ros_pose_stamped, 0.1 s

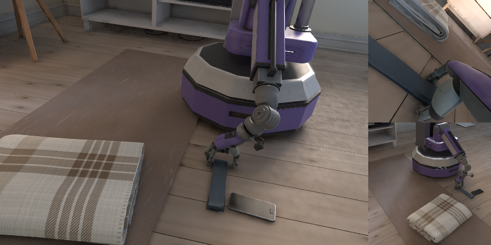R 481 -72 14, 0 1 -100, 2 -100 -1, 65, tips 15 9 122, 23 88 123, 6 88 123, -9 31 78, -18 32 71. Camera 1235 -108 635, -84 -12 -53, -19 98 8
pose: {position: {x: 0.4806, y: -0.0715, z: 0.0143}, orientation: {x: -1.000, y: -0.011, z: 0.000, w: 0.004}}
gripper: {position: 0.0645}
thumb: {thumb_x: 0.0151, thumb_y: 0.0087, thumb_z: 0.1218}
index: {index_x: 0.0234, index_y: 0.0883, index_z: 0.1229}
middle: {middle_x: 0.0062, middle_y: 0.0882, middle_z: 0.1227}
ring: {ring_x: -0.0086, ring_y: 0.0313, ring_z: 0.0784}
little: {little_x: -0.0184, little_y: 0.0325, little_z: 0.0706}

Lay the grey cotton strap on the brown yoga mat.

pose: {position: {x: 0.4806, y: -0.0706, z: 0.0130}, orientation: {x: -1.000, y: -0.011, z: 0.002, w: 0.000}}
gripper: {position: 0.0571}
thumb: {thumb_x: 0.0152, thumb_y: 0.0117, thumb_z: 0.1220}
index: {index_x: 0.0234, index_y: 0.0837, index_z: 0.1229}
middle: {middle_x: 0.0062, middle_y: 0.0833, middle_z: 0.1228}
ring: {ring_x: -0.0094, ring_y: 0.0311, ring_z: 0.0779}
little: {little_x: -0.0180, little_y: 0.0328, little_z: 0.0711}
